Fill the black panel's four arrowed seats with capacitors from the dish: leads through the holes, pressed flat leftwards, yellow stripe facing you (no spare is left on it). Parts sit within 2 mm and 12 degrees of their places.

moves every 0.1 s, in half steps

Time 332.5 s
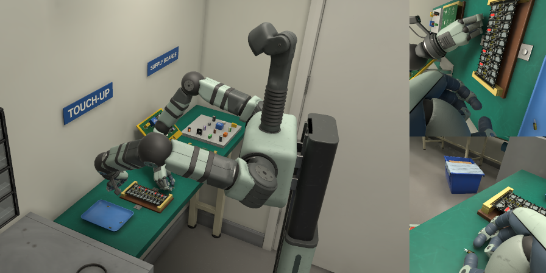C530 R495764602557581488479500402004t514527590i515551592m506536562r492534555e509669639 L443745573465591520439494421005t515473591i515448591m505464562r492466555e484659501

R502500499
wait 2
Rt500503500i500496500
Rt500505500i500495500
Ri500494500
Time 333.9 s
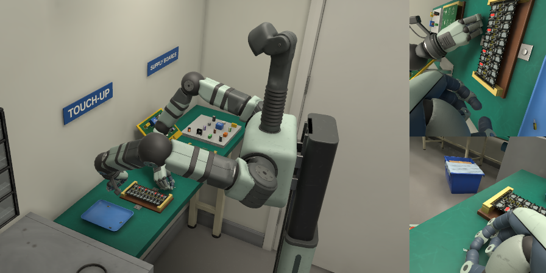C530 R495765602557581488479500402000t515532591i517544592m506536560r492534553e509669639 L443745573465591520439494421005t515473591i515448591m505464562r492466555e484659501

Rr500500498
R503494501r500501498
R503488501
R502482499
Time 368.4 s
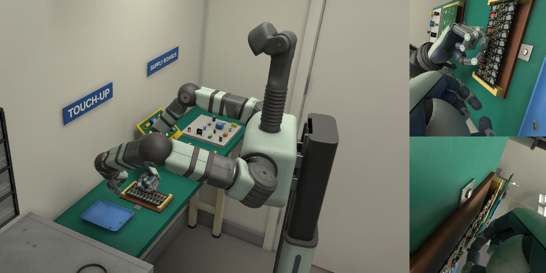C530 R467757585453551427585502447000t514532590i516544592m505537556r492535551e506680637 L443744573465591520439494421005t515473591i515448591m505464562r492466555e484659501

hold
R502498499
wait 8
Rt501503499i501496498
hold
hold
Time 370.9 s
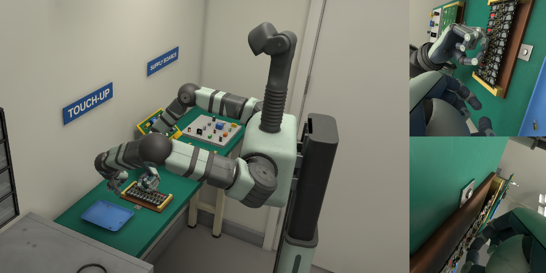C530 R467757585453551427585502447000t514532591i516544592m505537556r492535551e506680637 L443744573465591520439494421005t515473591i515448591m505464562r492466555e484659501

R503498501
hold
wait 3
R502500499
hold
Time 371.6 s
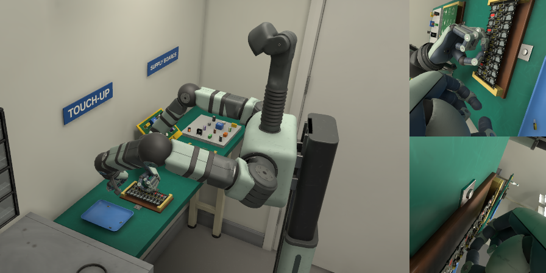C530 R467757585453551427585502447000t514532591i516544592m505537556r492535551e506680637 L443744573465591520439494421005t515473591i515448591m505464562r492466555e484659501

R504500499
hold
hold
R502498499
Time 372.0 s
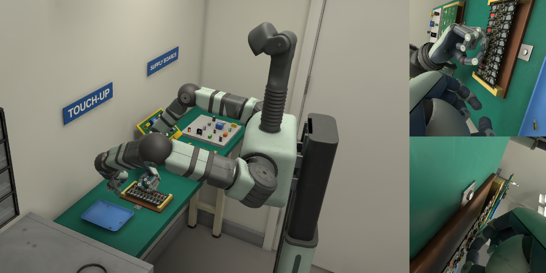C530 R468757585453551427585502447000t514532591i516544592m505537556r492535551e506680637 L443744573465591520439494421005t515473591i515448591m505464562r492466555e484659501

Rt500502499i500498499
Rt500501500i500499500
Rt500499500i500501500
hold
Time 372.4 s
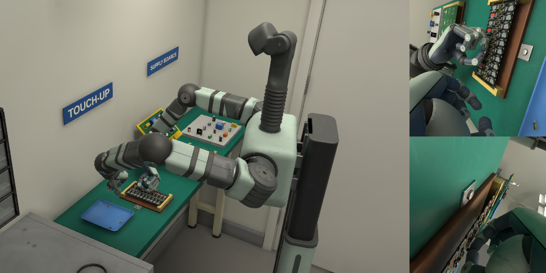C530 R467757585453551427585502447000t514531591i516544592m505537556r492535551e506680637 L443744573465591520439494421005t515473591i515448591m505464562r492466555e484659501

Rt500498500i500502500
Rt500497500i499505500m500500502r500499502
Rt500499500m500499504r500499503
Rm500500502r500499504
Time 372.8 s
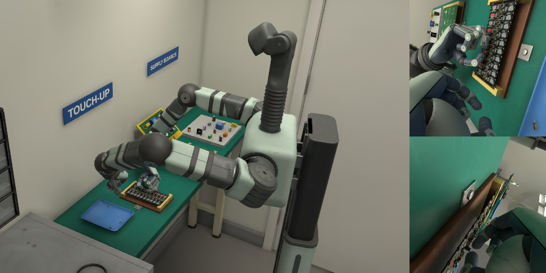C530 R467757585453551427585502447001t514529591i515549592m505537559r492534553e506680637 L443744573465591520439494421005t515473591i515448591m505464562r492466555e484659501

Rm500500502
Rm500500502
R503496498m500500502r500500501
Rm500500502
R502496499
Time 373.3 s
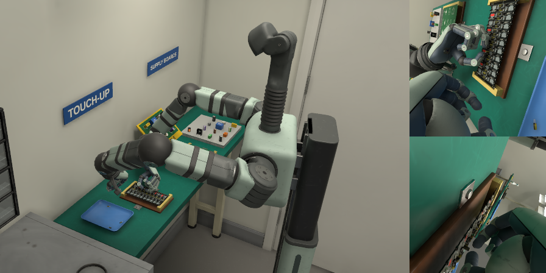C530 R468757585453550427585502447001t514530591i515549592m505537561r492534555e506680637 L443744573465591520439494421005t515473591i515448591m505464562r492466555e484659501

hold
hold
R503490498503506498500t500498500i500501500
R503484498506512494500i500502500
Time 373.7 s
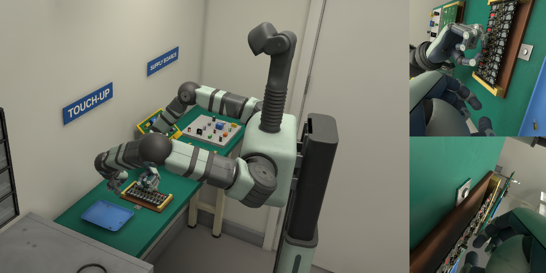C530 R467756585452552430583502445002t514529591i515550592m505537562r492534555e506678636 L443745573465591520439494421005t515473591i515448591m505464562r492466555e484659501

R503486498511520491500t500498500
R506492498513528487500
R505496497514530486500
R503498498515530483500
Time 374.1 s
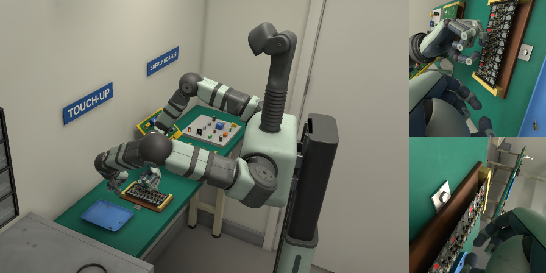C530 R468755585446562443573500431004t514528591i515551592m505537562r492534555e507668633 L443744573465591520439494421005t515473591i515448591m505464562r492466555e484659501

R502498499514530481500
R502498496512530482500
R502500496511530481500
R503498498511530481500
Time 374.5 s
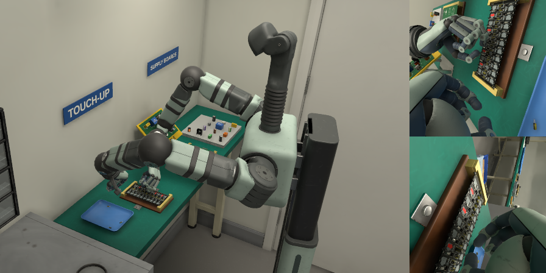C530 R468755586446576464553498415004t514528591i515551592m505537562r492534555e508660630 L443744573465591520439494421005t515473591i515448591m505464562r492466555e484659501

R502498499508530480500
R501498497506530479500
R501500497506530479500
R501500497506530479500
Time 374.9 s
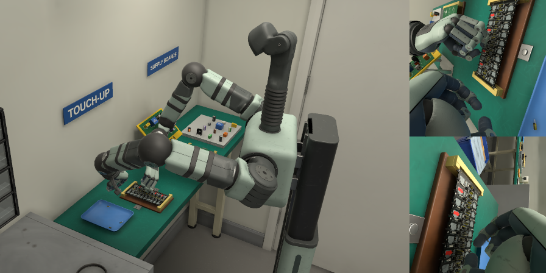C530 R468756586452586480532496405004t514528591i515551592m505537562r492534555e509655627 L443744573465591520439494421005t515473591i515448591m505464562r492466555e484659501

R501498497503530479500
R502498499503530479500
R500500500500530478500
R500500500500530478500
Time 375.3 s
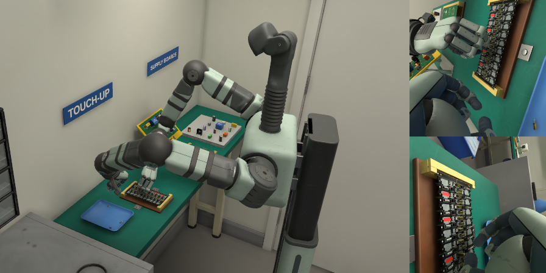C530 R468756586464593491508493401004t514528591i515551592m505537562r492534555e509652625 L443744572465591520439494421005t515473591i515448591m505464562r492466555e484659501

R500500500498530479500
R500500500497532478500
R500500500494532477500
R500500500496530479500
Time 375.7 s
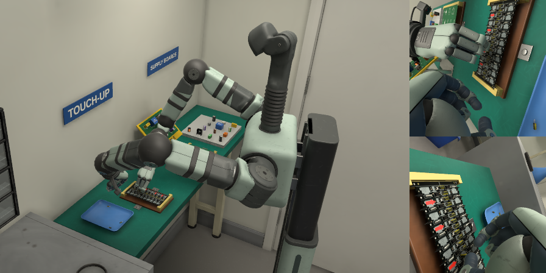C530 R468757586478598495484492402004t514528591i515551592m505537562r492534555e510651625 L443744572465591520439494421005t515473591i515448591m505464562r492466555e484659501

R500500500494530480500
R498500501491530479500
R499500503489530481500
R501502502491528482500
